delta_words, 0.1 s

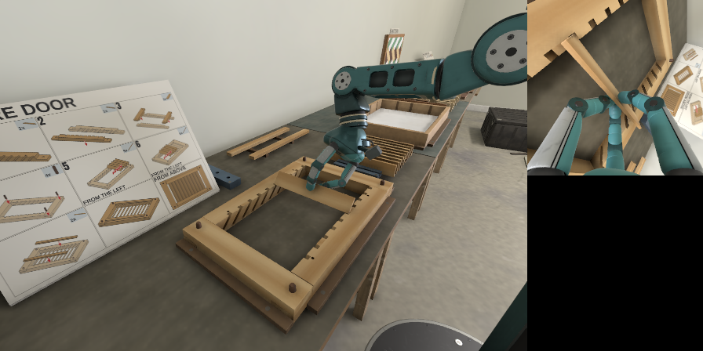R 109 306 503, -60 74 -31, -79 -49 36, 2, tips 0 -7 151, 12 7 152, -6 3 150. Base. Camera 357, -1 48 88, 100 2 0

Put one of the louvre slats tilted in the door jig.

R down 2 near 1 tipaway 0 close 2t500511494i480488487m514491490 B500500500
